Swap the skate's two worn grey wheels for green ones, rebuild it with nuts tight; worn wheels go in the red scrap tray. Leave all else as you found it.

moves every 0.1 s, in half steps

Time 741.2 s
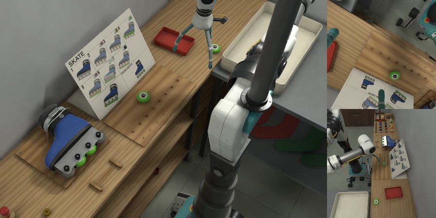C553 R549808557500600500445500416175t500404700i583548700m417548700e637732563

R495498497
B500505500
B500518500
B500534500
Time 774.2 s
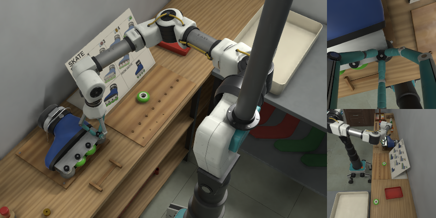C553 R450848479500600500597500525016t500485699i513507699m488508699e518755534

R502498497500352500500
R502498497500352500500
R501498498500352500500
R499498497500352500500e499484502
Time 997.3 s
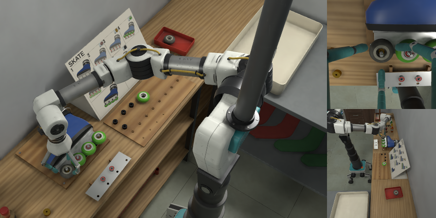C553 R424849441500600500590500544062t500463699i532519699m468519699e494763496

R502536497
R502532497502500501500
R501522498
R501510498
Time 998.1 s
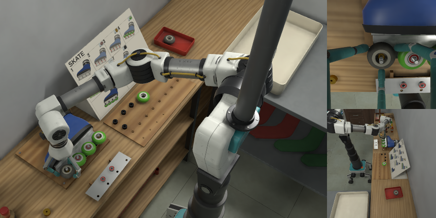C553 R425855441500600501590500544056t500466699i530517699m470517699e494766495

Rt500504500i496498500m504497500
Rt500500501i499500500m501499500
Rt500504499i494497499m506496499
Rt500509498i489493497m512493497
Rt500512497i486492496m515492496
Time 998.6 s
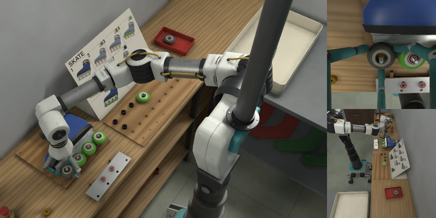C553 R425855441500600500590500544054t500467699i529516699m471517700e494766495

hold
Rt500510498
Rm514491496
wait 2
R501482498
R499466497
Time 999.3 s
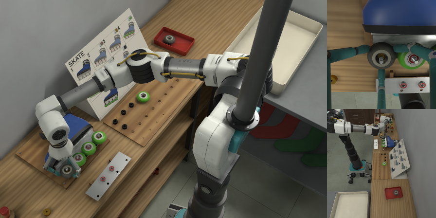C553 R425855441500600501590500544053t500468699i528516699m472517699e494766495

R499450497
R502444497
R503440499500502500500
R506442506500504500500
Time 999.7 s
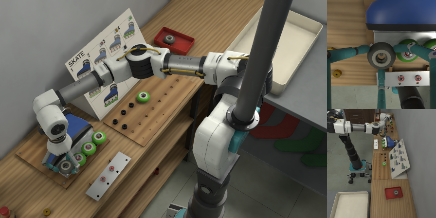C553 R425846441500600501590500544053t500468699i528516699m472517699e494762497

R523456535500508500500
R545474569500510500500
R566490600500514500500
R576494618500516500500
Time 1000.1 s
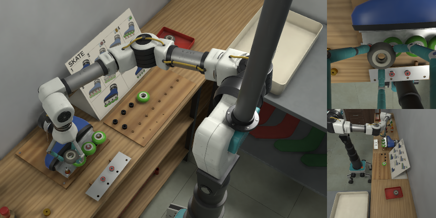C553 R430841451499600500592501538053t500468699i528516699m472516699e499759509

R583496627499518497500
R583496629499518497500
R583498629499518497500
R582498627501518498500
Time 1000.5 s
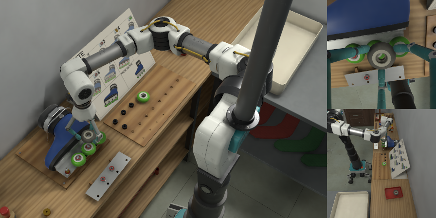C553 R444840474499600500596501528053t500468699i528516699m472516699e514759529

R582498627501518498500
R582498627501518498500
R582498627501518498500
R582498627501518498500
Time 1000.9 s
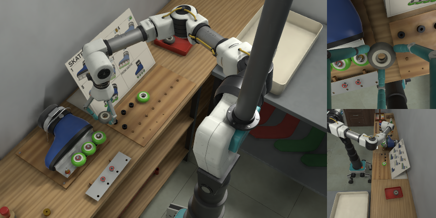C553 R458840497499600500598501518053t500468699i528516699m472516699e533757544

R582496627501518498500
R581496628501516498500
R581496628500516500500
R582498627500518500500
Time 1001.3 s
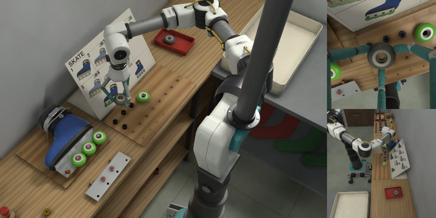C553 R472840520500600500600500507053t500468699i528516699m472516699e554755553

R583498627501518498500
R582498627501518498500
R581496628501518498500
R583496629500518500500
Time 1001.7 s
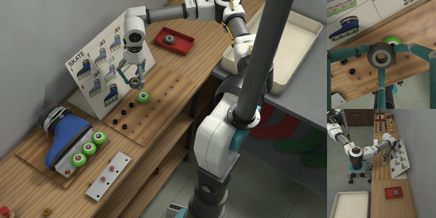C553 R487840543500600500600500496053t500468699i528516699m472516699e573753557

R582496627500518500500e594482503
R582498627502518501500e584482499
R582496627503518499500e572486497
R581496628503518499500e563486496
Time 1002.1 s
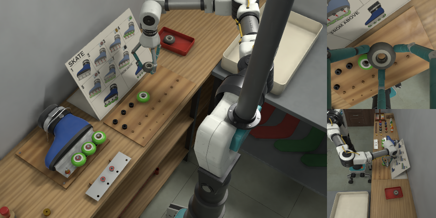C553 R501840566500600500599500485053t500468699i528516699m472516699e588751557

R581496628501518498500
R581496628500518500500
R583496627502518501500
R583496627502518501500
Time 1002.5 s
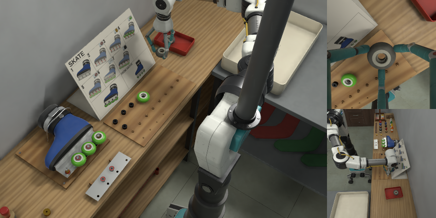C553 R515840589500600500597500475053t500468699i528516699m472516699e596749557

R584496628503516499500
R584498628503518499500
R583502627503518499500
R578510622502518501500
